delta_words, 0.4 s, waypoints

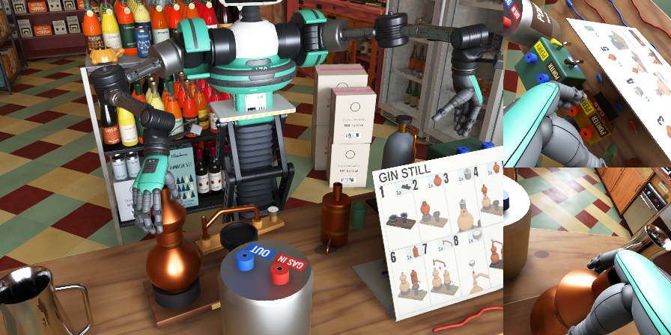R -211 545 826, 18 98 -4, -27 1 -96, 96, tips 16 -12 123, 21 104 124, 3 105 125, -13 106 121, -28 103 103. L 502 425 1027, -48 87 -10, -82 -49 -29, 96, tips 15 12 123, 21 -106 124, 4 -106 125, -13 -107 122, -28 -104 102. Base. Camera 811, -1 46 89, 100 3 0

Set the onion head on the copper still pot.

R left 4 up 20 away 1 tipaway 0t499500500i500500500m500500500r500500500l500500500 L left 23 down 19 away 11 tipnear 1 ccw 1 tipright 2 close 23t500483501i500517502m500515500r500515500l500510505 B500500500
